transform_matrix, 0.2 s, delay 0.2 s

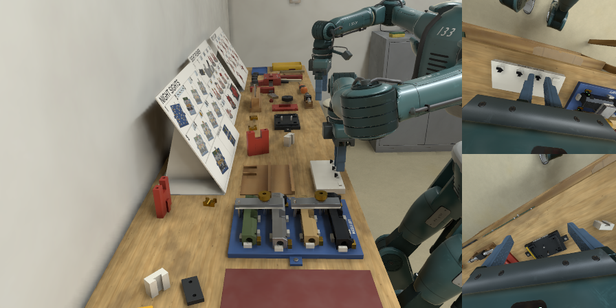R 390 -330 123, 0 0 -100, 15 99 0, 110. L 337 99 50, -1 0 -100, -14 99 0, 21. Base. Camera 387 1065 510, 22 -89 -41, -98 -21 -6
right matrix: -0.989 0.147 0.002 0.390 0.147 0.989 -0.004 -0.330 -0.002 -0.004 -1.000 0.123; gripper: 0.110
left matrix: -0.990 -0.138 -0.006 0.337 -0.138 0.990 0.000 0.099 0.006 0.001 -1.000 0.050; gripper: 0.021
base: 0.000 0.000 0.000

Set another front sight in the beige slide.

right matrix: -0.989 0.147 0.001 0.391 0.147 0.989 -0.004 -0.330 -0.002 -0.004 -1.000 0.123
left matrix: -0.992 -0.124 0.001 0.338 -0.124 0.992 0.000 0.098 -0.001 0.000 -1.000 0.034
